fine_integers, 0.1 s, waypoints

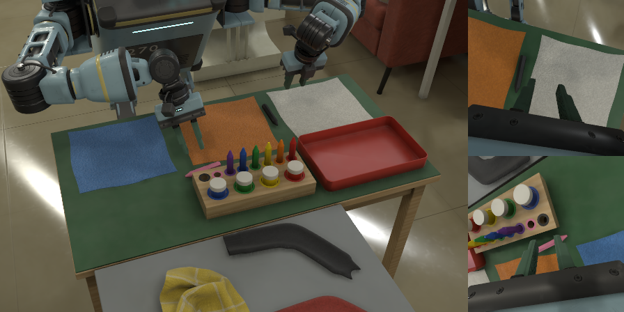R 548 -33 867, 36 18 -92, -14 -96 -24, 28. L 387 316 870, -34 0 -94, 0 100 -1, 37. Base. Camera 1518 -304 1731, -70 27 -67, 35 94 1
54797,-3296,86747,-28651,2612,-5099,2813,38694,31641,86993,-78,-27901,71,3674,0,0,0

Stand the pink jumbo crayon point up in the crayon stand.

54639,-3234,86368,-28372,5426,-3934,2513,38672,31656,86996,9,-27921,87,3674,-7,-34,-2
